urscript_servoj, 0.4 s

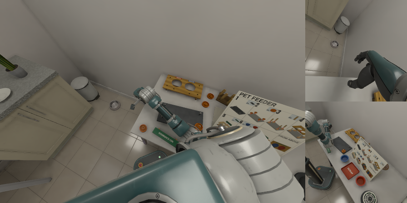R joints 9 14 -23 105 6 -70 1, 518 -84 80, 8 -16 -98, 92 39 1, 69, tips 15 5 125, 24 89 126, 6 89 125, -10 40 66, -21 39 59. Torso joints 841. Base. Camera 117 -26 726, 47 -17 -86, -35 -94 0
servoj([0.1552, 0.2446, -0.4027, 1.8407, 0.0980, -1.2276, 0.0097])
rq_move(71)
set_thumb([0.015, 0.005, 0.125])
set_index([0.024, 0.089, 0.126])
set_middle([0.006, 0.089, 0.125])
set_ring([-0.010, 0.040, 0.066])
set_little([-0.021, 0.039, 0.059])
set_torso([0.841])
set_base([0.000, 0.000, 0.0000])

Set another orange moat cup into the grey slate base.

servoj([0.0124, 0.3734, -0.4375, 2.0280, 0.3229, -1.1993, -0.1276])
rq_move(66)
set_thumb([0.015, 0.004, 0.125])
set_index([0.024, 0.090, 0.126])
set_middle([0.006, 0.090, 0.125])
set_ring([-0.010, 0.041, 0.065])
